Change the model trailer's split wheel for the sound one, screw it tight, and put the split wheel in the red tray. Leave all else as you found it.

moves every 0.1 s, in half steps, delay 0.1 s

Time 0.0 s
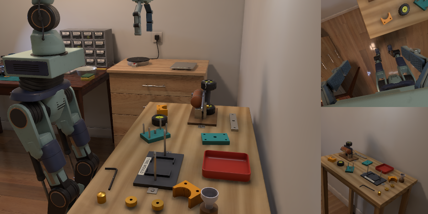C520 R486533556500600500473500404138e406428564

hold
B501498500
B505494500
B511488500
B516481500
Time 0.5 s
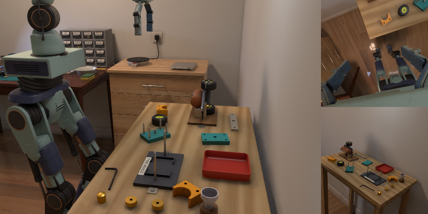C520 R487533554500600500473500404138e406428563

B521476500
B524472500
B526469500
B529466500
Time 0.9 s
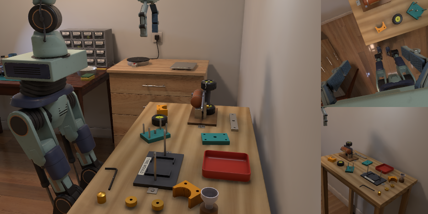C520 R493533541500600500473500404138e412428551

B530466500
B529467500
B528467500
B526469500
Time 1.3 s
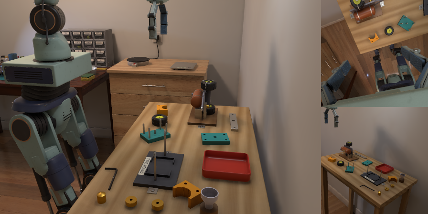C520 R502533523500600500473500404138e420428533

B523473500
B520477500
B516482500
B511487500
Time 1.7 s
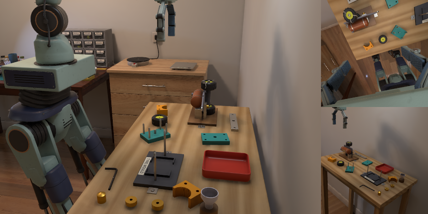C520 R508533509500600500473500404138e427428519

B505494500
hold
hold
hold
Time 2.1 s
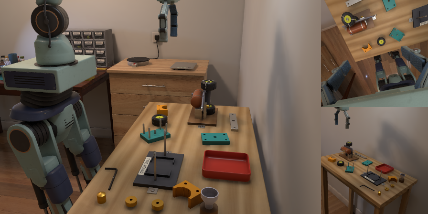C520 R509533506500600500473500404138e429428514

hold
hold
R500498500
R498490498
R496482489500504500460
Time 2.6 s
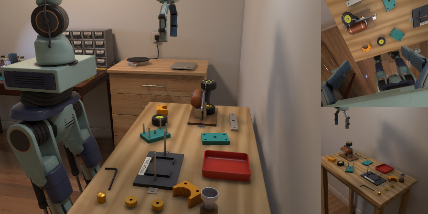C520 R509533506500600500473500404138e429428515

R490494471500510500460
R481512449500514500460
R473524426500520500460
R467528411500526500460
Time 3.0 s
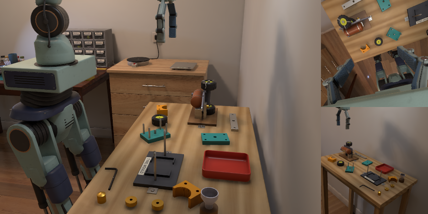C520 R507532500500600500467500406116e427428513

R463530406500530500460
R463530406500530500460
R462532404498528502460
R464530404498528502460
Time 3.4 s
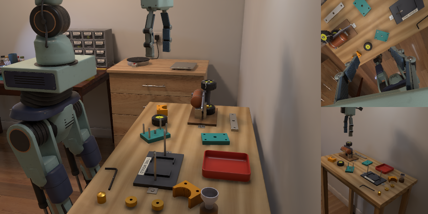C520 R499538480500600501448501415087e427428510

R464530404498528500471
R462532404498530500500
R464532404498530500500
R464532404500528500500
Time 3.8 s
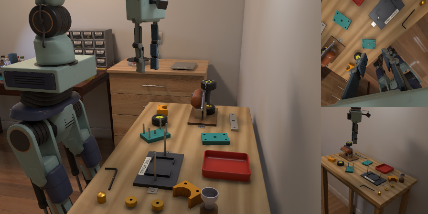C520 R491545459500600500430500428045e432430506

R464530404500528500500
R464530404498528502500
R464530404498528502500
R465532406498530500500
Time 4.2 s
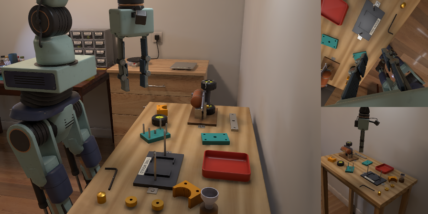C520 R483552437500600501416500445045e441434497

R464532404498530500500
R463534406498528500500
R466546413498532500500
R470562422498534500500
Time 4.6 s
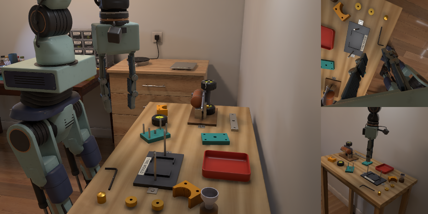C520 R475559417500600501406500465045e448441485

R478582442498534500500
R487594464498532500500e539556451
R495600485498530500500
R500600498498528500500
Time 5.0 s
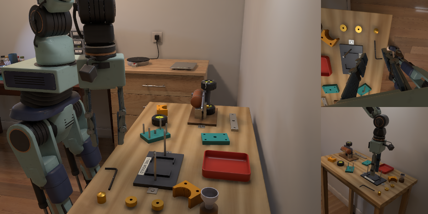C520 R469576403500600501401500490045e456452471

R500584502498522500500
R500560502498516500500
R500530502498510500500
hold
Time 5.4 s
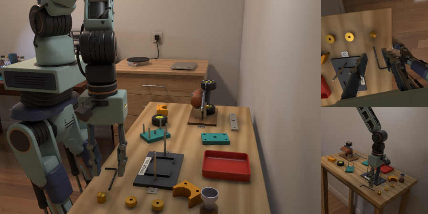C520 R469594403500600500400500507045e462462465

hold
hold
R502516502502498500469
R501534506
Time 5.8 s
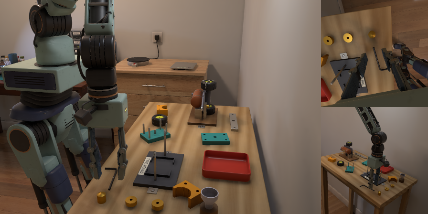C520 R469595403500600500400500509045e462463465

R501538504
R500530502
R500518500
R500510500
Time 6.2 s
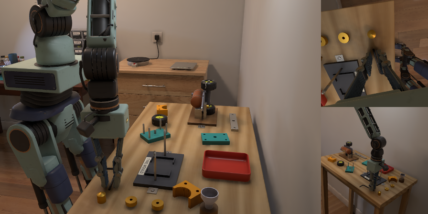C520 R469602404500600501400500508014e463467462

hold
R500508500500500500493
R500508500500500500493
R500508500500500500493
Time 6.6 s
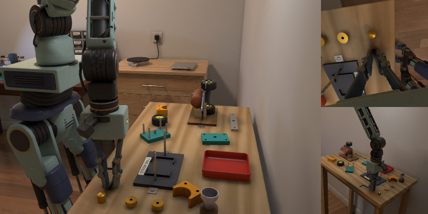C520 R469603404500600500400500508012e463467462

R502506500500500500492
hold
hold
hold
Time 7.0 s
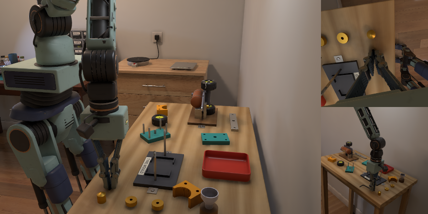C520 R469603404500600500400500508005e463467462

hold
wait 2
R502476500500504500500
R500444500500508500500
R498412500500514500500
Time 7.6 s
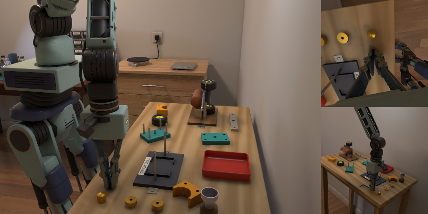C520 R469601404500600500400500509004e463466463

R500398500502520500500
R503394503502522500500
R507396508502522502500
R516406528502524502500
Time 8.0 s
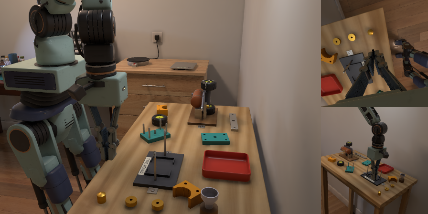C520 R469580404501600500403501523004e459455472

R530422550500526500500
R542450571500526500500
R549476585502524502500
R553492592502522502500e512484568
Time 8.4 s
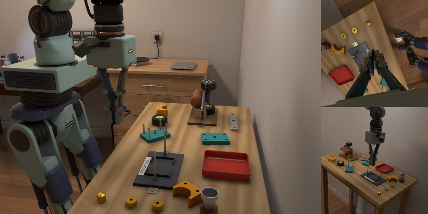C520 R475563414501600500409501541004e457445486

R553500594500522500500
R553502592500520500500
R552500591502520500500
R553500594502520500500
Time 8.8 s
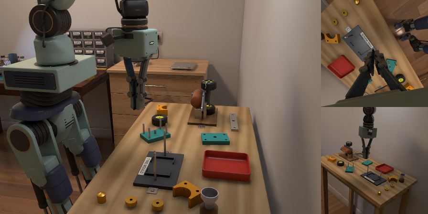C520 R487563434500600499417500555004e458442501

R553500594500522498500
R553500592500522498500
R553500592502520500500
R555502594502520500500
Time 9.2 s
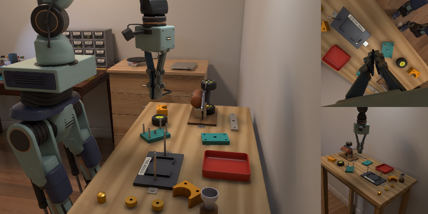C520 R499563455500600499427501568004e458440513

R553502592500520500500
R553500592500522498500
R553500594502522498500
R553500594502520500500e509518553
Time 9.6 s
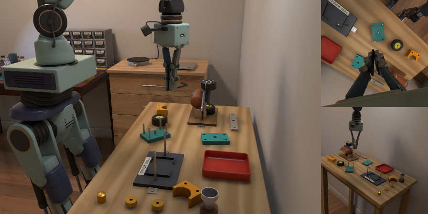C520 R511563475500600499438501579004e459442524

R553500592500520500500e510520556
R555502594500522500500e511520552
R553502592500522498500e510522547
R554502590502520498500e510526547
